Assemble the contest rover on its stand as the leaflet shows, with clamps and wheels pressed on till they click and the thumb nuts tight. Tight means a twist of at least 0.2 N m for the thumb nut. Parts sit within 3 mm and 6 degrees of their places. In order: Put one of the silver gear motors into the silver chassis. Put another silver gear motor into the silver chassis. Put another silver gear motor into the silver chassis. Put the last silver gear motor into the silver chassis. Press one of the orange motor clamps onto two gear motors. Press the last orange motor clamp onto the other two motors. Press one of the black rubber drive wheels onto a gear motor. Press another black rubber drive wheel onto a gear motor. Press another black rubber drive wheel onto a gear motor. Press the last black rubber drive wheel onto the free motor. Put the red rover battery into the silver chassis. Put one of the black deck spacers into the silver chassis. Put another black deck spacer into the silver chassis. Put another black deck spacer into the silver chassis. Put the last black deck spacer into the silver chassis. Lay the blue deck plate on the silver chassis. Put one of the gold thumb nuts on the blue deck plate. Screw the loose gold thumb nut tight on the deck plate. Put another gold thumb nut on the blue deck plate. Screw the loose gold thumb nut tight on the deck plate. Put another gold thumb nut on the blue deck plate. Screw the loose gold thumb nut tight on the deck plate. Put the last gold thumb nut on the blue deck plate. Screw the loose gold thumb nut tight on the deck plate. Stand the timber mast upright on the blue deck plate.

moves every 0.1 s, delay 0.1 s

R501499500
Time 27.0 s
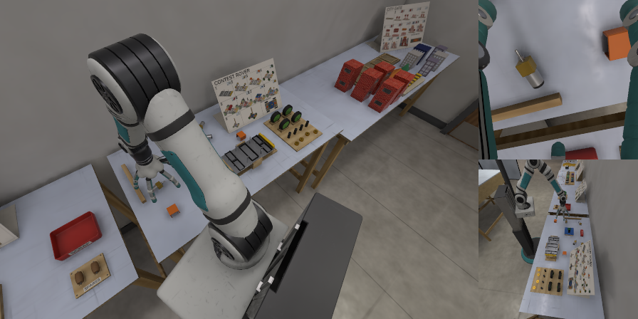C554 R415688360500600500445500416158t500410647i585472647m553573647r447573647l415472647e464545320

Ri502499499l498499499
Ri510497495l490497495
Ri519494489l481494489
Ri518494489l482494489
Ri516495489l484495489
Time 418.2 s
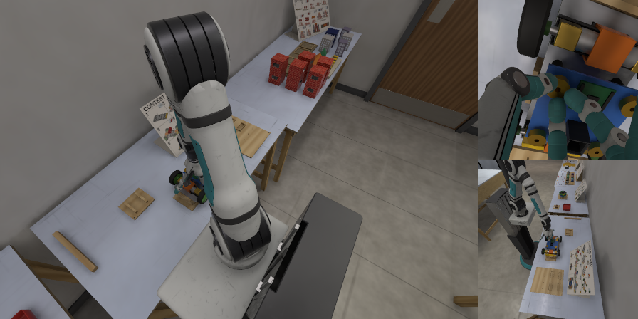C554 R460691365500600501483499599012t500486647i613463629m509511647r491510646l387463629e483539323

R502502499500554500500
R502502499499554500500r500500501
R502502499499553500500r500501501
R502502499500553500500m498502501
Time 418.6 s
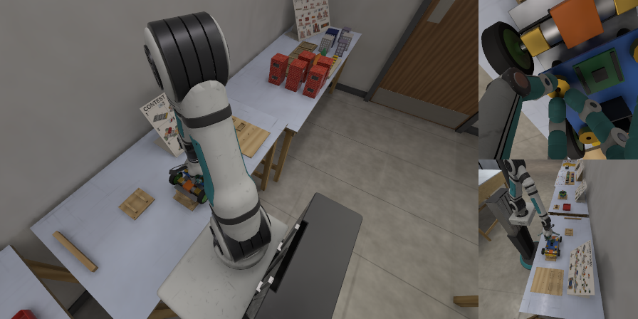C554 R460691365500600500559500581012t500486647i613463629m509511647r491510647l387463629e483539323

R501502499500554500500m498502500
R501502499500554500500
R501502499500553500500m497503500
R501502499500553500500r500502500
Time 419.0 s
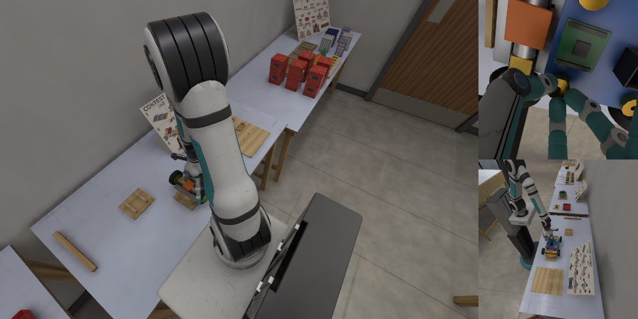C554 R460691365500600500599500515012t500486647i613463629m508512647r492511647l387463629e483539323

R501502500500554501500
R501502500500554501500
R501502499500553500500r499501501
R501501499500543500500m500500501
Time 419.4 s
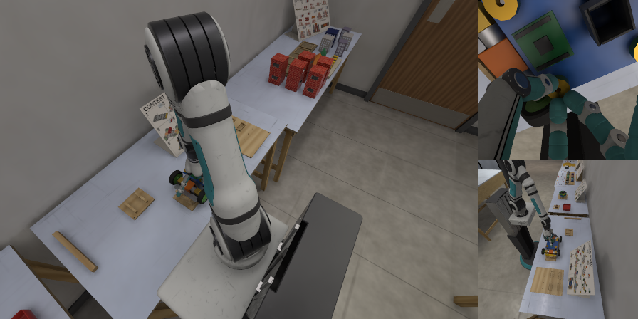C554 R460691365500600500580500440012t500486647i613463629m507513646r492511646l387463629e483539323

R501501499500523500500
hold
R501502500m501500500
hold
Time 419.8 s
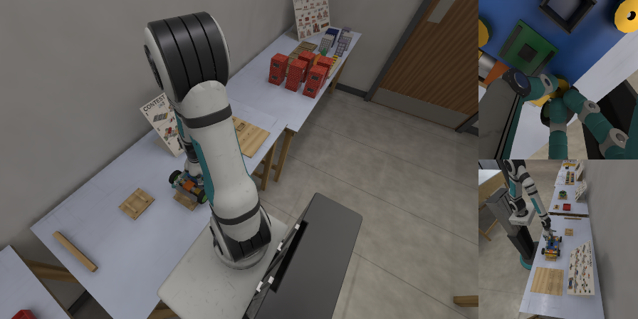C554 R460691365500600500567500426012t500486646i613463629m507512647r491512647l387463629e483539323

R501500500
R501498500
R501496500500491500500r501500500
R501497500500471500500
R501499499500455500500m501500500
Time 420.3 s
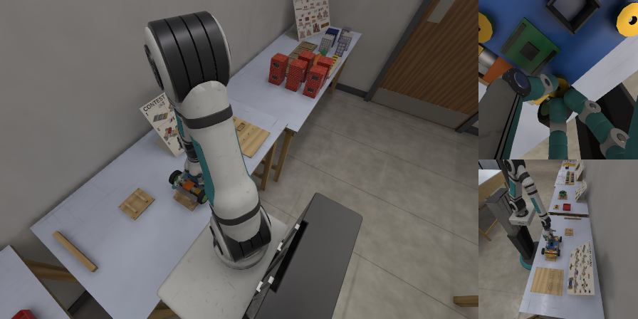C554 R460690365500600500580500440013t500486647i613463629m508512647r492512647l387463629e484538322

R500500499500449500500
R500499500500448500500
R501499500500448500500
R501499500500448500500
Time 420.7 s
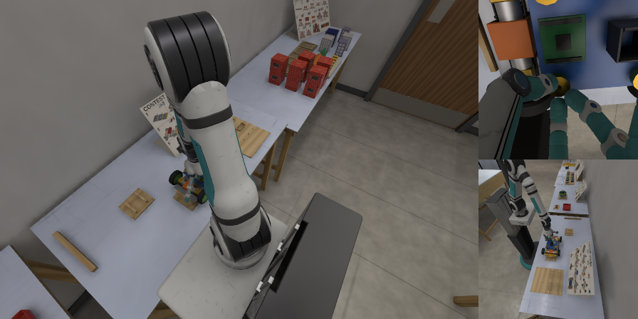C554 R460690365500600500599500514013t500486647i613463629m509512647r492512647l387463629e484538322

R501500500500449500500
R501500500500449500500
R501500500500448500500
R501499499500448500500
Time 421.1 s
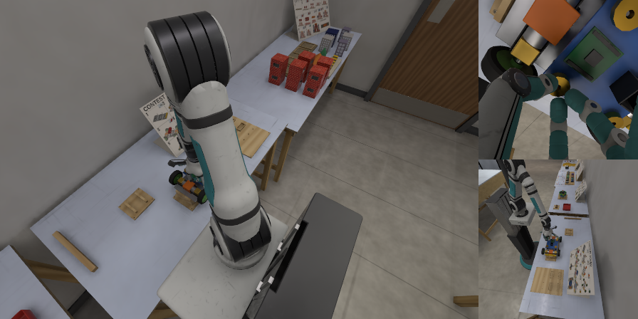C554 R460690365500600500560500580013t500486647i613463629m509512647r492512647l387463629e483538322

R501499499500449500500
R501499500500449500500
R501500500500448500500
R500500500500448500500
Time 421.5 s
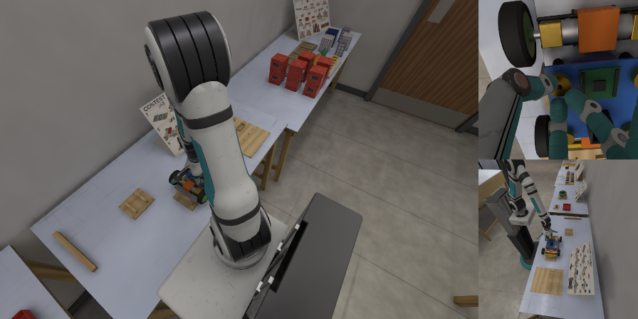C554 R460690365500600501486499599013t500486647i613463629m509512647r492512647l387463629e484538322

R500500500500449500500
R501499500500449499500
R501499500500448499500
R501499499500448500500
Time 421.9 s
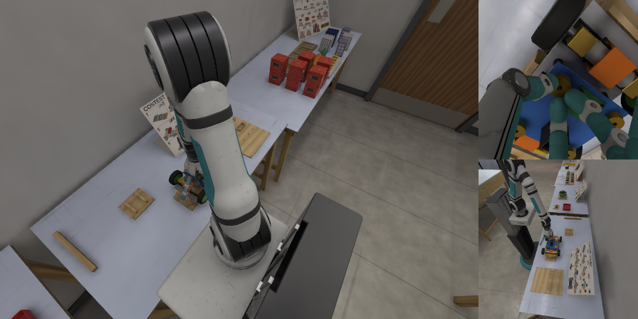C554 R460690365500600500420500560013t500486647i613463629m509512647r492512647l387463629e483538322

R501500499500449500500
R501500500500449500500
R500499500500448500500
R501499500500448500500
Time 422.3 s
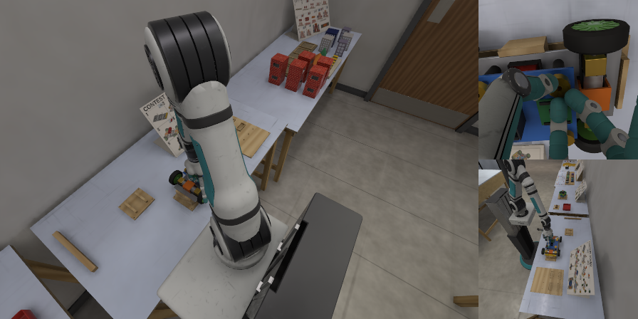C554 R460690365500600500401500486013t500486647i613463629m509512647r492512647l387463629e484538322

R501499499500449500500
R501500499500449500500
R501501500500455500500
R501503500500474500500
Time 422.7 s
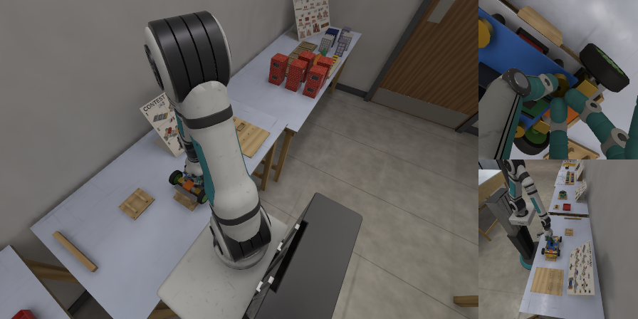C554 R460691365500600500436500423013t500486647i613463629m509512647r492512647l387463629e483538322

R500504500500498500500
R500503500500525500500
R501502500500545500500m499500500r499499500
R501502500500552500500
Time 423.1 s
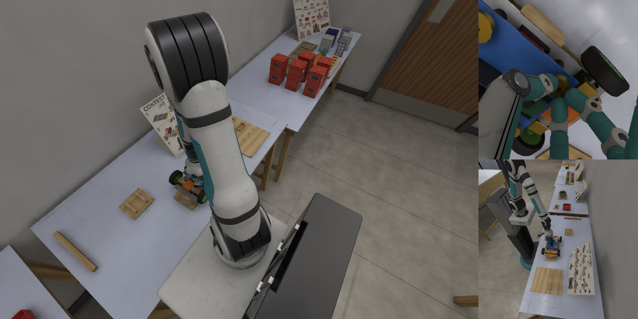C554 R460691365500600500418500443012t500486647i613463629m509511647r493512646l387463629e483539323

R501502500500553500500r498499500
R501502500500553500500
R502502500500553500500r498499500
R502502500500553499500m498501500
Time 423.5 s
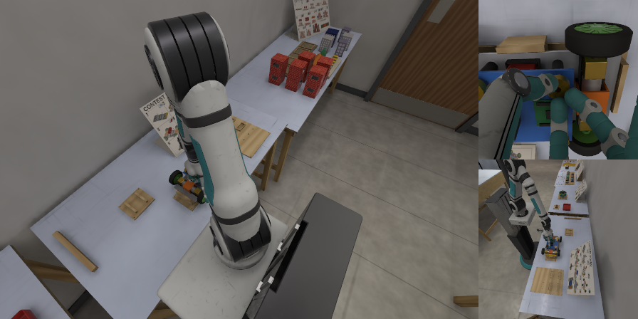C554 R460691365500600500402500518012t500486647i613463629m509511647r493512646l387463629e483539323

R501502500500552499500r497499501
R501502500500552500500
R502502500500553500500
R502502500500553500500m498501500
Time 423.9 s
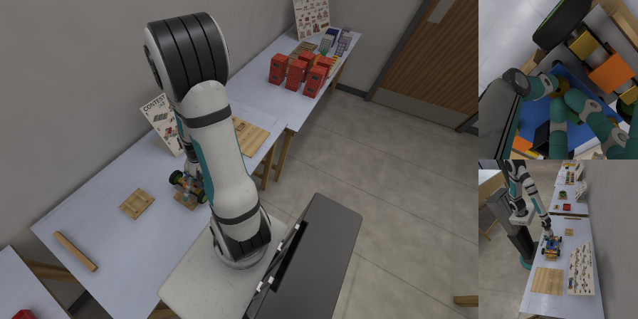C554 R460691365500600500443500582012t500486647i613463629m509511646r492511646l387463629e483539323

R502502499500553500500t500499500m497501500
R502502499500553500500
R501502499500553500500
R501502499500553500500
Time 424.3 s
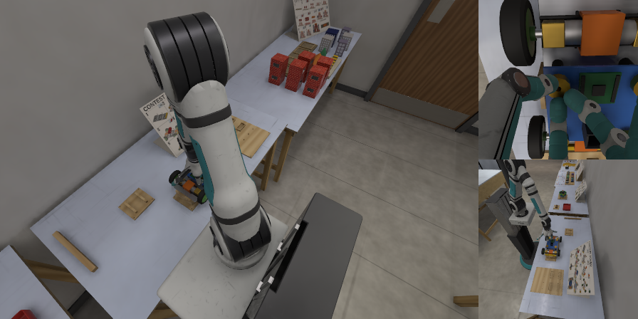C554 R460691365500600500518500598012t500486646i613463629m509511646r491511647l387463629e483539323

R502502499500553500500
R502502499500553500500
R501502498500546501500r497499500
R500502499500527501500t500498501m501500500r497499500
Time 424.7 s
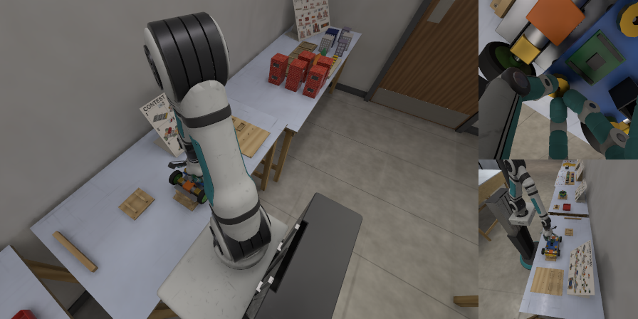C554 R460691365500600500580500561012t500487646i613463629m508511646r491511647l387463629e483539323

Rm500501500
Rr499499500
Rt500498502
R501501499t500494502m501504501r498502500
R501498499t500490502m504508501r495506500
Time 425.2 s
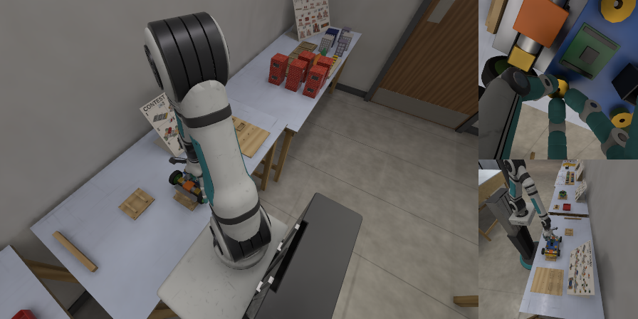C554 R460691365500600500584500554012t500487646i613463629m509511646r490511647l387463629e483539323

R501496499500494500500t500485502m506510501r494509500
R501496499500475500500t500491500m505506500r497507500
R501498499500457500500t500498499m502502500r499504500
R501500500500450500500t500502499r501501500
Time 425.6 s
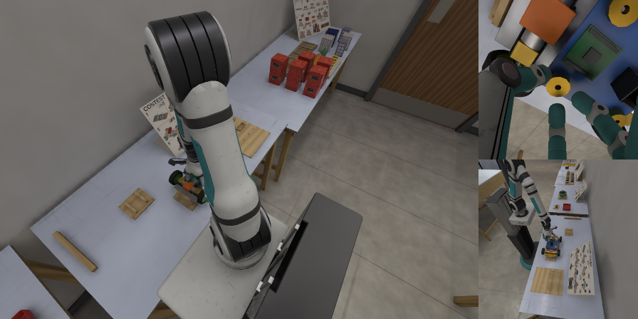C554 R460690365500600500567500574034t500474648i613463629m514520647r486519646l387463629e484538322

R501500500500449500500t500503499
R501499500500449500500
R500499500500448500500t500501500
R500500500500448500500
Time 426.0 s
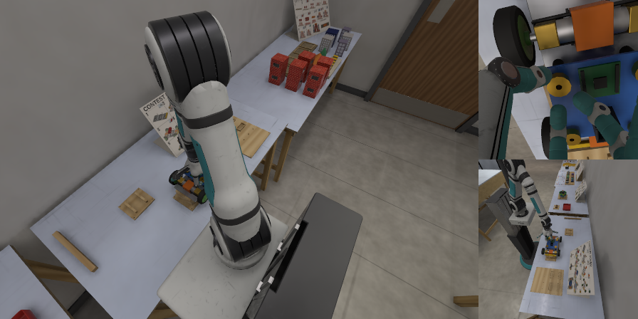C554 R460690365500600500496500600031t500477646i613463629m514519647r486519646l387463629e484538322

R501500499500449500500
R501499500500449500500
R501499500500449500500
R501502500500464500500
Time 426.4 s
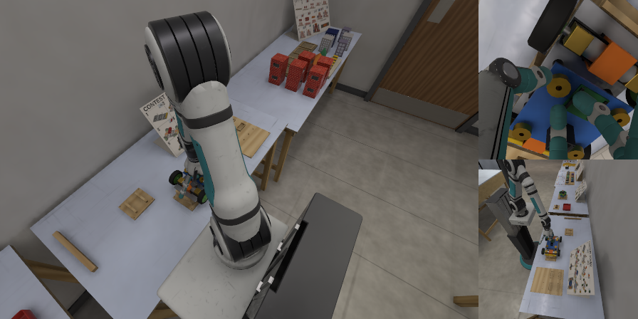C554 R460690365500600500427500568031t500477647i613463629m514519647r486519646l387463629e484538322

R501507499500485500500
R501507500
R500505500
R501503499
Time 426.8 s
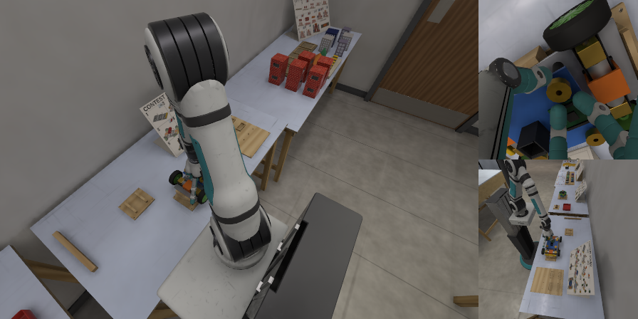C554 R460693365500600500413500550031t500477647i613463629m514519647r486519646l387463629e482540324

R501501499
hold
Rt500503500m499497500r501498501
Rt500505500m497495500r502496501
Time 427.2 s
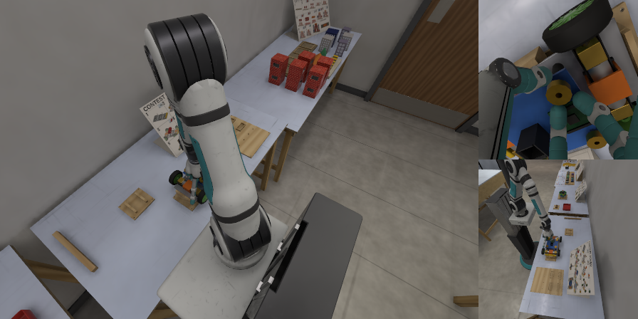C554 R460693365500600500413500550030t500477647i613463629m513519647r487519646l387463629e482540325

Rt500505500r503496500
Rt500505500m496495500r504495500
Rm499499499r501499499
Rt500507496m496494496r504494496l502500501
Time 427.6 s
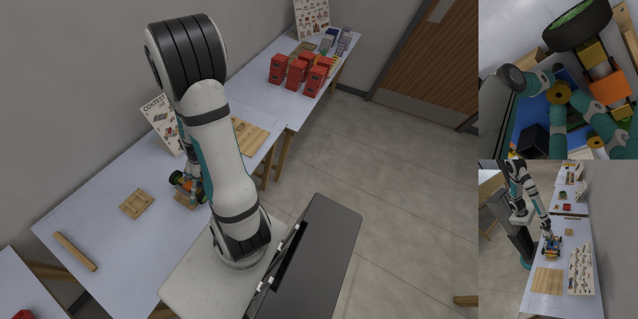C554 R460693365500600500413500550022t500481648i613463629m511515648r488516648l387463629e482540325

Rt500515491i497501503m491488492r509488492l504501504
Rt500521485i494502506m487483487r513482487l506502505
R501499500500503500500i493502506l506502505
R501499500501510500500t500520487i493502506l507503506
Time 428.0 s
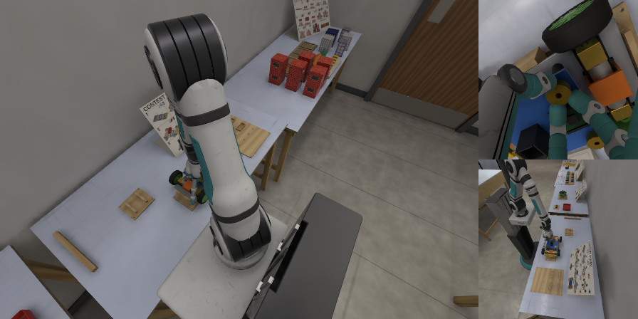C554 R460694365500600500414500552019t500484646i608465634m510514646r488515647l394465635e482540325

R501499500501517500500i494502505l505502504
R501498500500520500500i494502505l503501502
R501498500500521500500
R501499500500521500500
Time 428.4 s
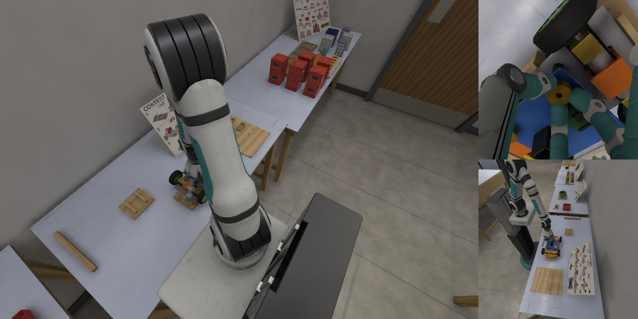C554 R460694365500600500432500573019t500484645i601467639m513512646r491516646l402468641e482540325

R501499500500521500500t500519488m484487489r509483489
R501498500500521500500
R500498499500518500500m482488488r507482489l497499498
R500499500500510500500
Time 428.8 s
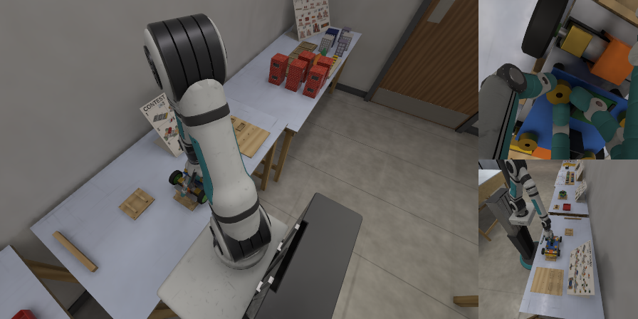C554 R460694365500600500457500590019t500484645i600467640m514512646r492516646l404469642e482540325

R501499500
Rt501519488m481489489
hold
R501499500500503500500t501519488m481490488r506481489
R501499500500510500500
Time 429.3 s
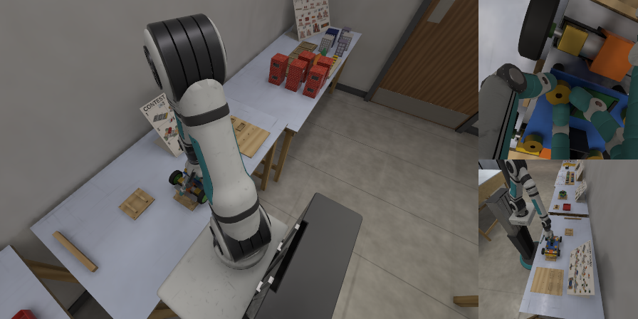C554 R460694365500600500459500591019t500484645i600467640m513512646r492516646l403468642e482540325

R501499500500517501500
R501499500500520501500
R501498500500518500500t501519488m480491488r506481489
R501498500500510500500t501519488
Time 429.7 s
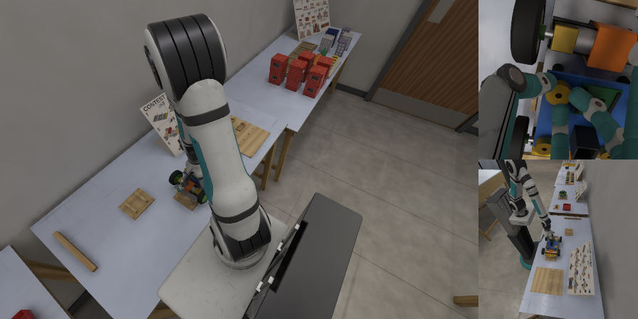C554 R460694365500600500482500598019t500484645i600467640m513512646r492516646l403468642e482540325

Rt501519488m479491488
Rt501519488r505480489
Rt502519488
R501499500500503500500t502519488m478492488
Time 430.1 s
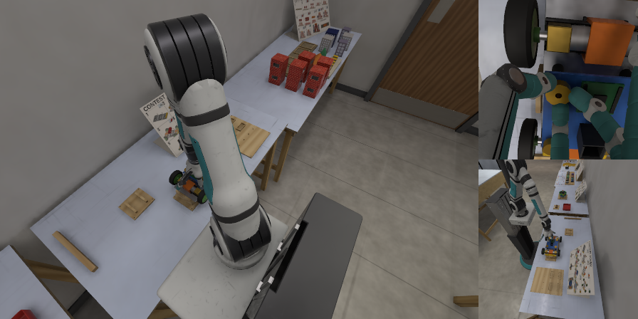C554 R460694365500600500487500599019t500484645i600467640m513512646r491516646l403468642e482540325

R501499500500511500500t502519488
R502499500500518500500t502519488
R502499500500520500500t502519488
R502499500500518500500t502519488m478492488
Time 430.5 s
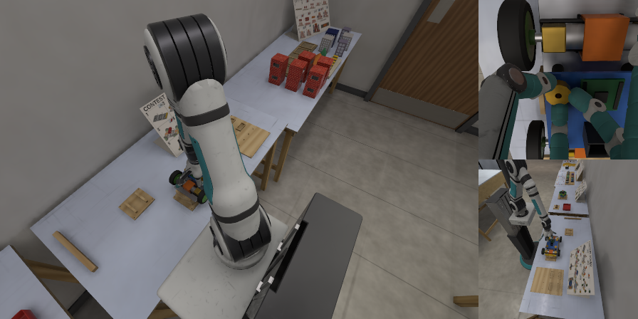C554 R460694365500600500505500600019t500484646i600467640m513512646r491515646l403468642e482540325

R502499500500511500500t502519488m477492488
Rt502519488
Rt502519488
Rt502519488r505480489
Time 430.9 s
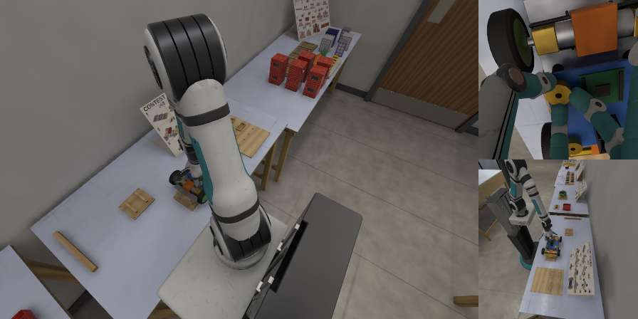C554 R460694365500600500517500599019t500483646i600467640m513512646r491515646l403468642e482540325

Rt501513493m485493492r505488493
Rt500503499m496499499r501497499l499500500
Rt500499500m500501500r499500500
R501499500r499500500
Rt500500499m499501500r499500500
Rt500500499m499501499r499501499l501500501
Rt500497499i501500499m501504499r497503499l500500501
